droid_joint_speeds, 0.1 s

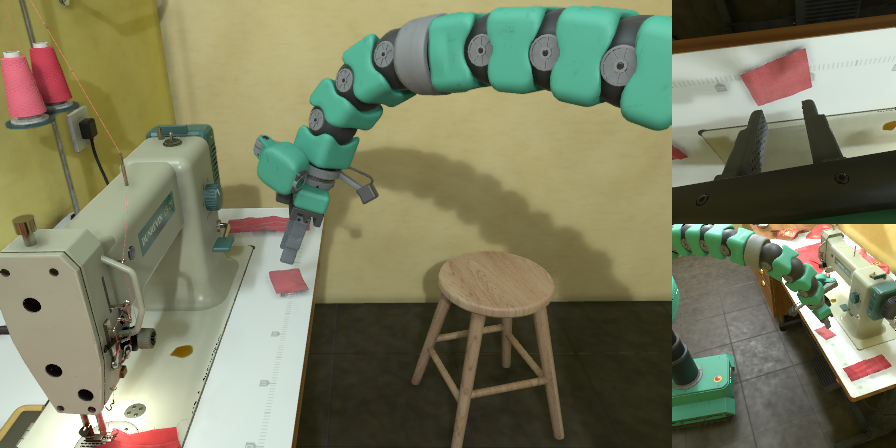R joints 16 24 9 7 12 22 -54, 763 -306 823, 35 11 -93, -29 96 0, 34. Torso joints 242. Camera 513 447 1250, 20 -88 -44, -98 -20 -4

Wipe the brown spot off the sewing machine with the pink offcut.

[-0.01, 0.07, 0.00, -0.04, 0.07, -0.01, -0.02, 0.69, 0.000]
